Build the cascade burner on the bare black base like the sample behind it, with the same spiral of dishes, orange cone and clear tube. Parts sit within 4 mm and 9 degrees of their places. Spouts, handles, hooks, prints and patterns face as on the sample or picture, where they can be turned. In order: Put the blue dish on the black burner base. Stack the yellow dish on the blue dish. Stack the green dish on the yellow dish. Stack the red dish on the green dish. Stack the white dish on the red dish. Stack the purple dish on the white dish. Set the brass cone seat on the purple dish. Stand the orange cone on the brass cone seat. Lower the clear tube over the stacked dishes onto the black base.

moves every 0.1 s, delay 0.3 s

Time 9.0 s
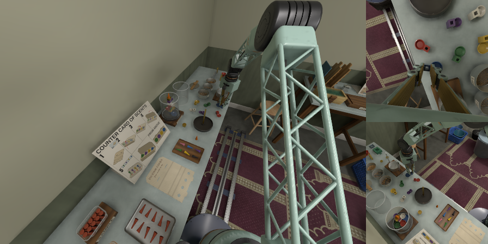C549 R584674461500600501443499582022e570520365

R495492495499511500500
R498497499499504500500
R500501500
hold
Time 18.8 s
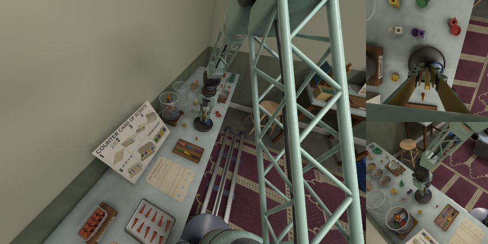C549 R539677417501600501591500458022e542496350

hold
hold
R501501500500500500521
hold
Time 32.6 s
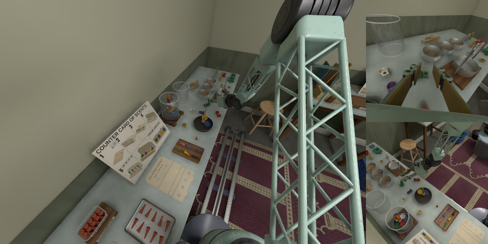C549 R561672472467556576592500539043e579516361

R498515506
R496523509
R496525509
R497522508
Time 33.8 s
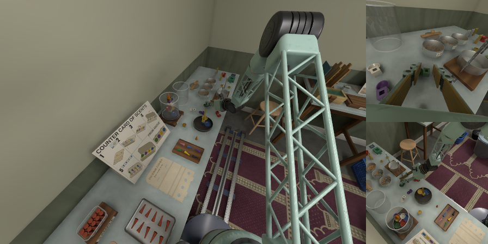C549 R560684476468556576592500539043e578528368

hold
hold
hold
hold
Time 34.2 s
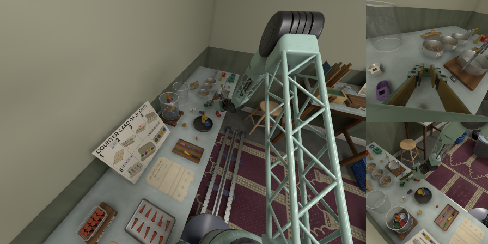C549 R560684476468556576592500539022e578528368

R499492499
R499482497500501500500
R496470489500504500500
R492463480500508500500
R488461470499513499500
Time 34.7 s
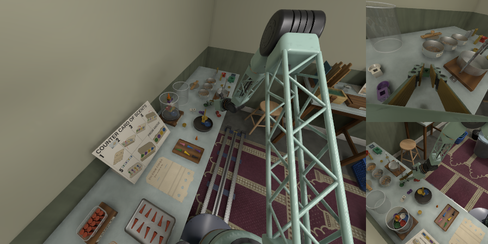C549 R559681476468556577592500538021e578525366

R486462465499516499500
R485464461499518500500
R485465460500518500500
R484467459500518499500
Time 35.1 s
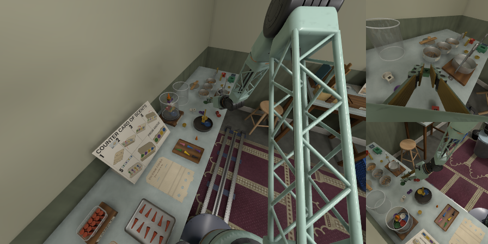C549 R555665464481556581597500523021e567507357

R484469458499519499500
R484471456499519499500
R484472455499519499500
R483474454499519499500
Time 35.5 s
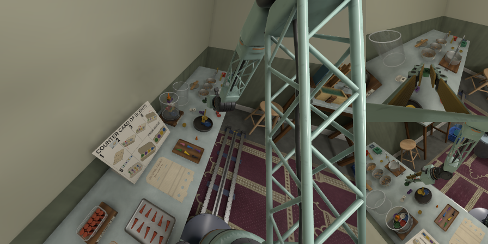C549 R549651447501555583600501497021e548490345

R483476453499519499500
R484482456499516499500
R485490461499512499500
R490501473500507499500
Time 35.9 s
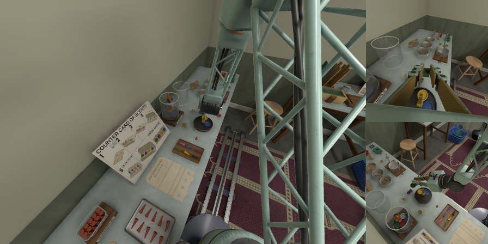C549 R542639427522556580596501472021e529478331

R494509486
R498509495
hold
R499500500499500500500
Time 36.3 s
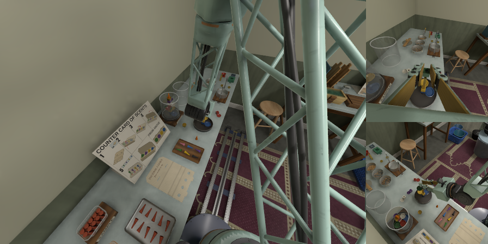C549 R538638415531555577592501462021e519476326

hold
hold
R500502500
R500504500501499500500
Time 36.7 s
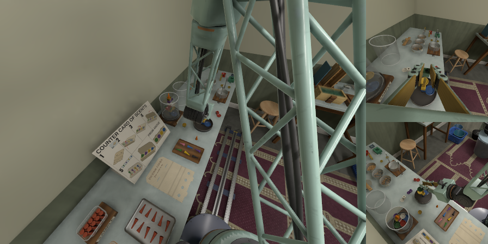C549 R537639415532556577592500462021e518477326

R500505500501498499500
R500506500
R500509500
R500513500
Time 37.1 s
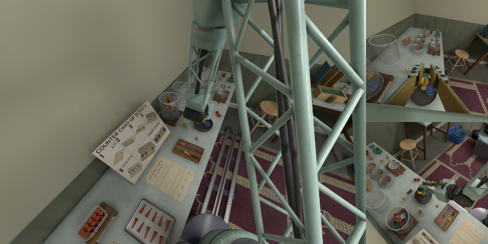C549 R537641415531555577593500463021e518478328

R500521500
R500531500
R500539500501500500500
R500541500
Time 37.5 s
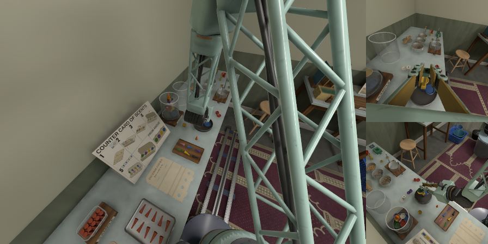C549 R537646415531555577593500463021e517483333

R500535500
R500527500
R500518500
R500511500
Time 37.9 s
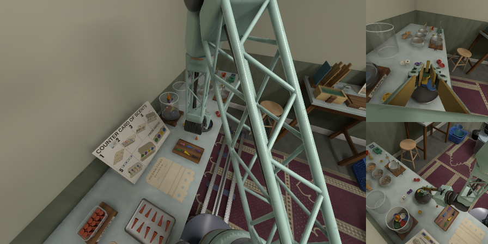C549 R537662415531554578593500463021e512498346

R500505500
hold
hold
R500500500500500500521
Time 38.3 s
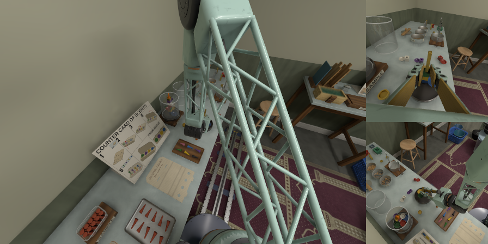C549 R537668415531554578593500463021e511504350

hold
hold
hold
hold
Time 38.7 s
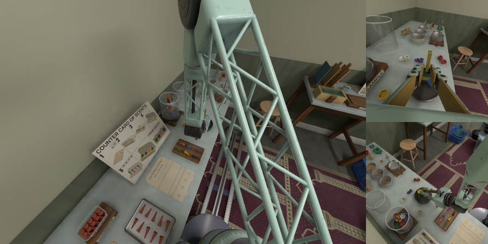C549 R537668415531555578593500463024e511503350

hold
R500499499
R497495493
R496491485
R503486477500498500500
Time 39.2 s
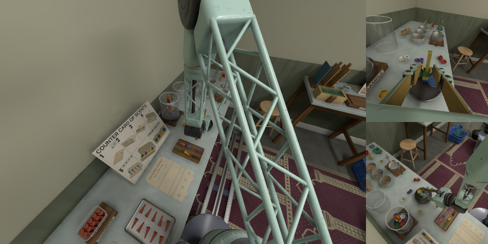C549 R537668415531555578593500463043e511503350

R515486475499496500500
R527490484499493500500
R532498496500491500500
R535502503500490501500
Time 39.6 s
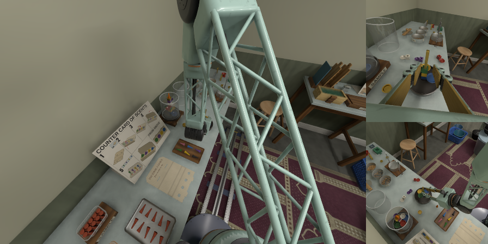C549 R539663407529555578594500466043e513498346

R533503507500489501500
R532503512499488501500
R531505516499487500500
R531505520500486501500
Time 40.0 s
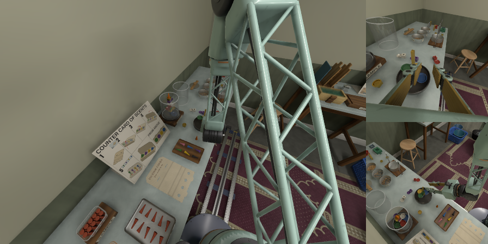C549 R552662407517556581598500479043e536498351

R529506527500485501500
R528508534499484501500
R525509542499482501500
R523510547499481501500
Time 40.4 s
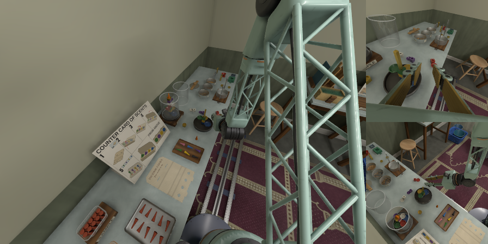C549 R564665415502556583600499498043e563499352

R519512546499484500500
R514513540499487500500
R508513529500492500500
R504512517
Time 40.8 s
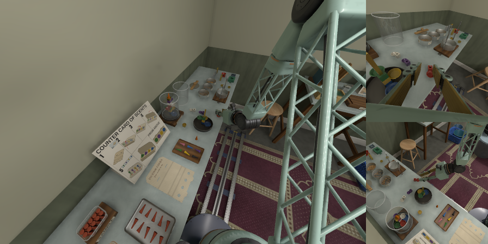C549 R573669434483558580598500521043e584503352

R501507508
hold
hold
hold
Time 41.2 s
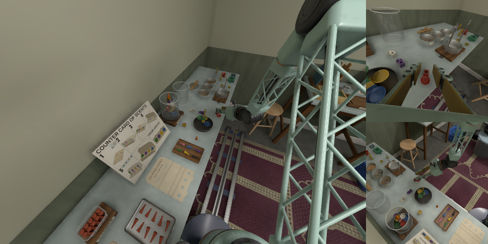C549 R576674442477558578596500529043e589509354

R498508503
R497515506
R497524509
R498526510
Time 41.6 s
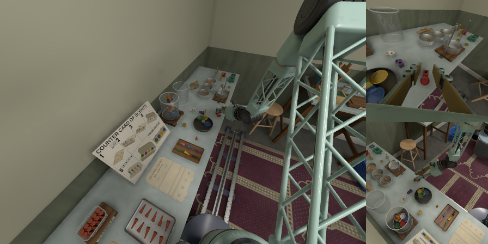C549 R575675443477558578596500528043e588510355

R498523509
R498515506
R499507502
hold
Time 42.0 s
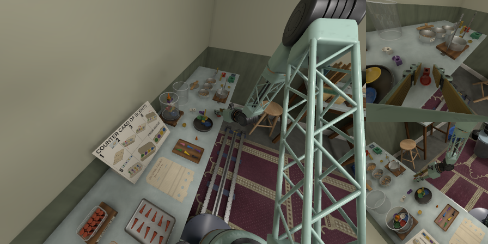C549 R574685447477558578596500528043e588520361

hold
R500499500500500500469
hold
hold
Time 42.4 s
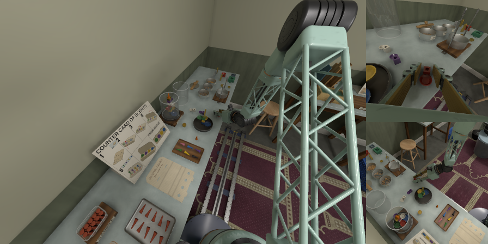C549 R574687447477557579596500528043e588522362

hold
hold
hold
hold
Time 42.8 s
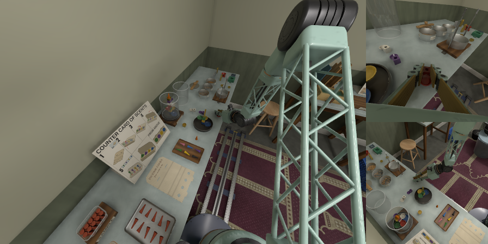C549 R574687447477557579596500528022e588522362

hold
R499491499
R498481498500501500500
R493468493499504500500
R487459489499509500500
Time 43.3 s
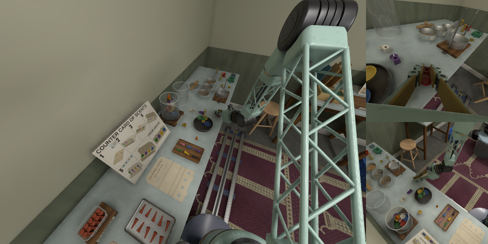C549 R574685447477557579596500528022e588521361

R482452485500513500500
R479451482500516499500
R476453479500518499500
R474455477499519499500
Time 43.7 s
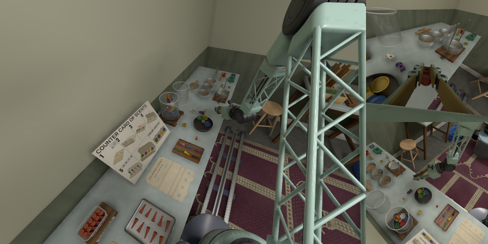C549 R569669443485557581598501518022e577504354

R471458476500519499500
R469461474500518499500
R468468472500517499500
R468474471499517499500
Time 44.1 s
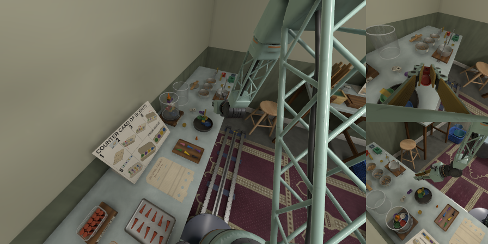C549 R559650434506557582600501493022e553486341

R466484471500515499500
R465493470500513499500
R474505477500509500500
R485512487
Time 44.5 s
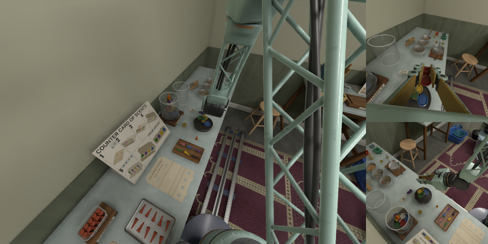C549 R545638422524557578596500471022e531475328

R494512496499501500500
R498506499
hold
hold
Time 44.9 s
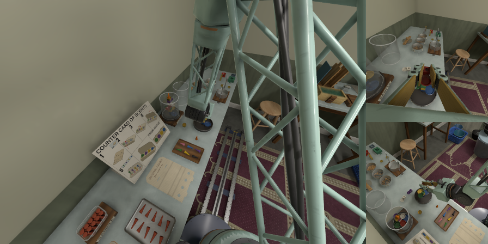C549 R537641415530557576593500463022e519477328

R501503500500499500500
R501506500
R501508501
R500509500
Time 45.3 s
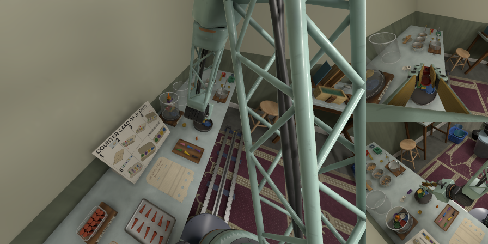C549 R537642415530558576593500464022e519478328

R500513500
R500519500
R500528500
R500535500
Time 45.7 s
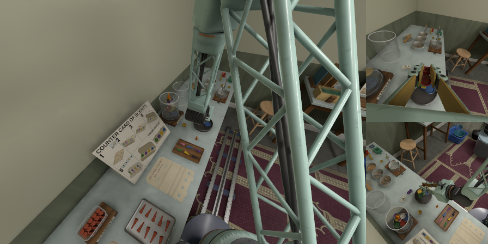C549 R538646415530557576593500464022e518481332

R500533500
R500525500
R500516500
R500510500
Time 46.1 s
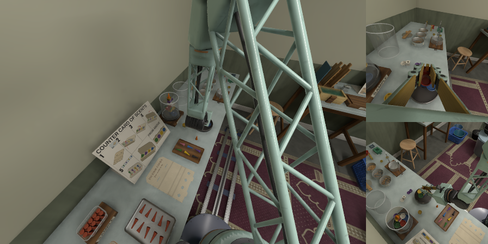C549 R538659415530557577593500464022e515493342

R500504500
hold
hold
hold
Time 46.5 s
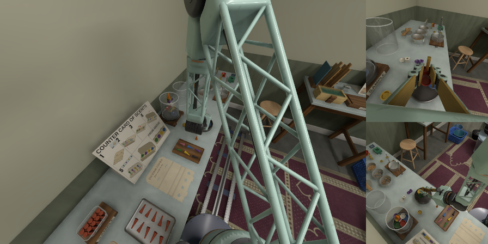C549 R538664416530557576593500464022e514498346

hold
R500500500500500500521
hold
hold
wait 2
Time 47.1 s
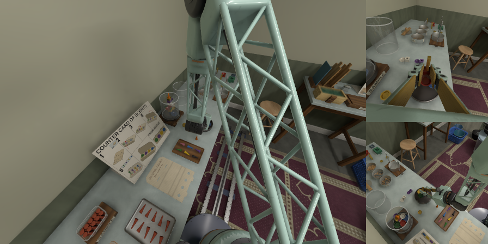C549 R538664416530557576593500464022e514497346

hold
R499498495500499500500
R496493488499498500500
R489488484499499502500
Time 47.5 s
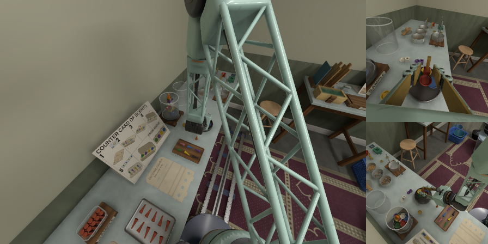C549 R538664416530557576593500464043e514497346

R479486485499499506500
R475489492498501511500
R478495502497504515500
R483500509496506517500
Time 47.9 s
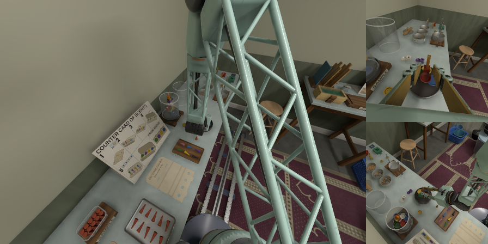C549 R534661411527559576594502466043e512492341

R486502511495507518500
R488501510494507519500
R488502512494508519500
R489502513494508518500
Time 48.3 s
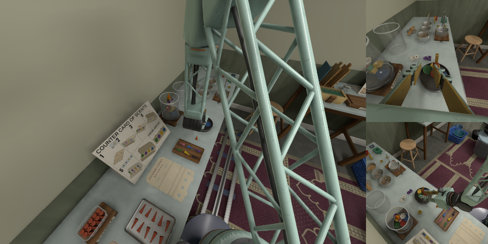C549 R526659411519566573589519459043e515485335

R490502513493508517500
R491502514493509517500
R491503516493509517500
R492504517492510516500
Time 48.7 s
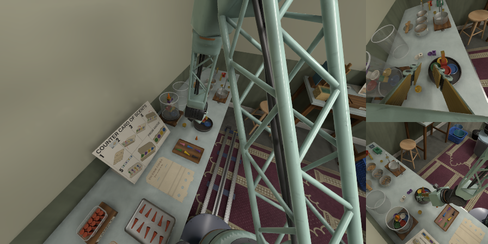C549 R521660416510575565576537446043e521481333

R494503517491510515500
R495503518491510514500
R497504519490511513500
R498504520490512512500
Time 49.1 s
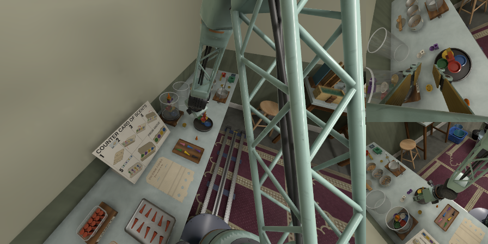C549 R517661423501583555557545431043e526481334

R499504520490512511500
R499504521489513510500
R499503523488513508500
R501503522488514506500
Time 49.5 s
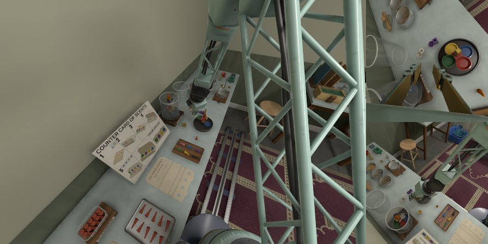C549 R516664430494590543535542416043e531485338

R503505520489514505500
R504506520489514504500
R506506520489515502500
R508507520489516500500
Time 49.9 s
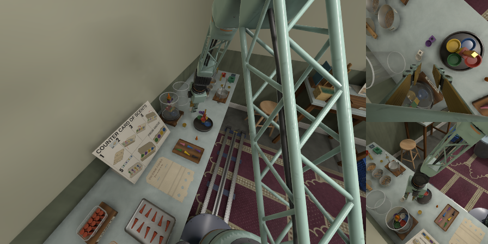C549 R517665439492596527513528405043e534492346

R507507519489516499500
R508509520490515497500
R509510521492513496500
R508513519495510497500
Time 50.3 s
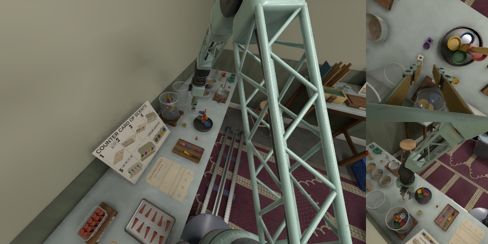C549 R520668448494599511490511401043e535503355

R506515514498506498500
R503512507500503499500
R501506503
hold
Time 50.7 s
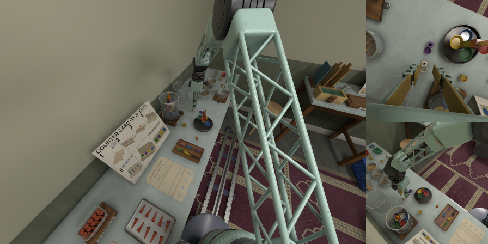C549 R523672456499600500473499404043e534517363

hold
hold
R500507499
R499515499
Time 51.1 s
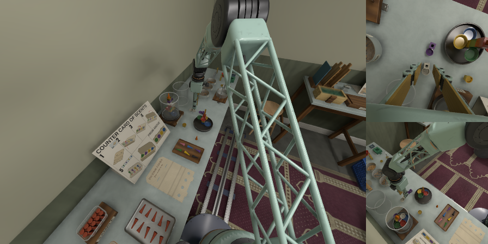C549 R524675457500600500472500404043e534518364

R499523500
R500526500
R500522500
R500516500
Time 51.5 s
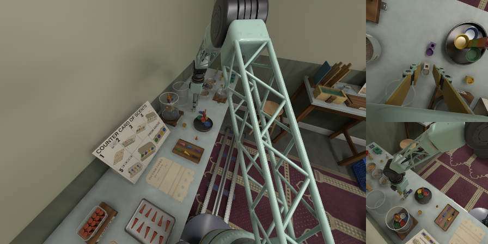C549 R523679457500600500472500404043e534521366

R500507500
hold
R500499500
R500500500500500500469
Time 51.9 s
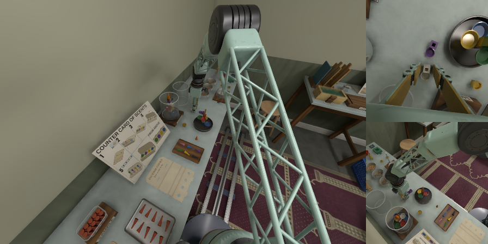C549 R523687457500600500472500404043e534525368

hold
hold
hold
hold
